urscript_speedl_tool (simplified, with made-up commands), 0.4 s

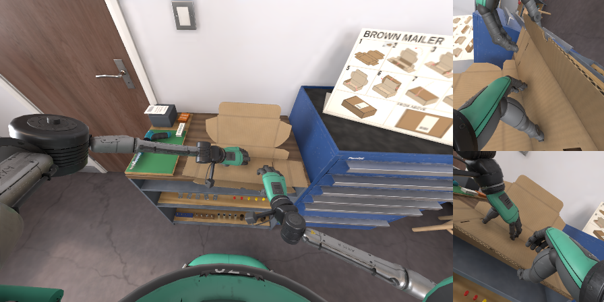R 130 523 294, -11 83 54, 1 -54 84, 52, tips 14 10 124, 21 77 125, 4 78 125, -12 78 122, -28 80 109. L 31 557 409, 2 86 51, -100 2 0, 96, tips 13 14 122, 19 -106 124, 4 -106 125, -13 -107 122, -28 -104 102. Base. Head 3 45. Camera 1350, 0 76 65, 100 0 0

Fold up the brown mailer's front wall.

right: speedl(in_tool([-0.012, 0.070, 0.011, 0.33, 0.13, 0.11]), a=5)
right: rq_move(154)
right: set_thumb([0.000, 0.013, -0.002])
right: set_index([0.000, 0.000, 0.000])
right: set_middle([0.000, 0.000, 0.000])
right: set_ring([0.000, 0.000, 0.000])
right: set_little([0.000, 0.000, 0.000])
left: speedl(in_tool([0.000, 0.000, 0.000, 0.00, 0.00, 0.00]), a=5)
left: rq_move(17)
left: set_thumb([0.004, 0.000, 0.000])
left: set_index([0.007, 0.001, 0.003])
left: set_middle([0.000, 0.000, 0.000])
left: set_ring([0.000, 0.000, 0.000])
left: set_little([0.000, 0.000, 0.000])
set_base([0.000, 0.000, 0.000])
set_head([0.00, 0.00])
